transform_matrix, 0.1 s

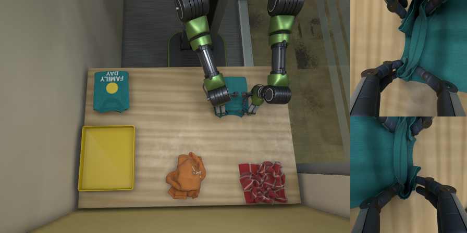R 575 28 42, 26 24 -94, 96 0 27, 28, tips 0 -23 146, 12 22 147, -12 22 147. L 577 150 43, 26 -24 -93, -96 0 -27, 28, tips 0 23 145, 12 -22 147, -12 -22 147. Base. Camera 855 -211 1093, -22 2 -97, 2 100 1
right matrix: -0.063 0.964 0.260 0.575 0.971 -0.001 0.239 0.028 0.230 0.268 -0.936 0.042; gripper: 0.028; thumb: 0.000 -0.023 0.146; index: 0.012 0.022 0.147; middle: -0.012 0.022 0.147
left matrix: -0.068 -0.964 0.258 0.577 -0.970 0.003 -0.245 0.150 0.235 -0.267 -0.935 0.043; gripper: 0.028; thumb: 0.000 0.023 0.145; index: 0.012 -0.022 0.147; middle: -0.012 -0.022 0.147
base: 0.000 0.000 0.000

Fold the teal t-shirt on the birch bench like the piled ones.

right matrix: -0.070 0.955 0.288 0.585 0.971 -0.001 0.238 0.027 0.228 0.296 -0.928 0.042; gripper: 0.030; thumb: 0.000 -0.024 0.146; middle: -0.012 0.023 0.147
left matrix: -0.075 -0.955 0.286 0.586 -0.969 0.003 -0.245 0.150 0.234 -0.296 -0.926 0.043; gripper: 0.029
